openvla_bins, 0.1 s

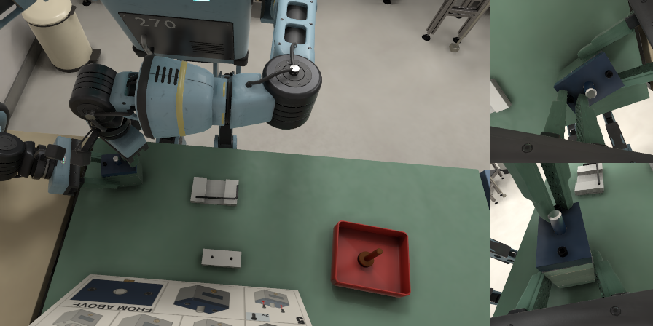R -295 22 772, 78 16 61, 17 88 -45, 48. L -243 -11 731, -4 47 88, -77 -58 27, 13. Base. Camera 740, 5 -46 -89

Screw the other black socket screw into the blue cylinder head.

128 128 128 128 128 128 88 128 128 128 130 107 89 31 128 128 128
